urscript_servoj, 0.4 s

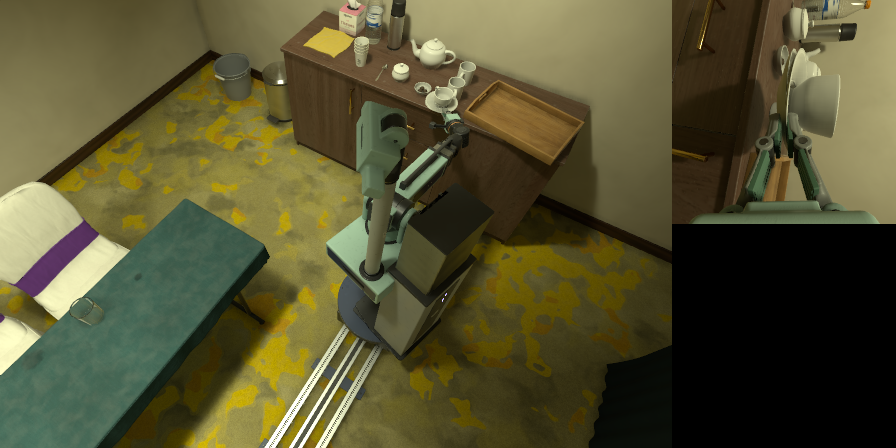R joints 82 84 38 15 74 -46 7, 301 -634 900, 78 -57 -27, 22 -16 96, 5. Torso joints 529. Base. Camera -432 677 2180, 40 -35 -84, -66 -75 0
servoj([1.4254, 1.4607, 0.038, 0.015, 1.2896, -0.7948, 0.1151])
rq_move(242)
set_torso([0.529])
set_base([0.000, 0.000, 0.0000])

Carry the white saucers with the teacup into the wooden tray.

servoj([1.4255, 1.4577, 0.038, 0.014, 1.3095, -0.7910, 0.0988])
rq_move(255)
set_base([0.002, -0.004, -0.0710])
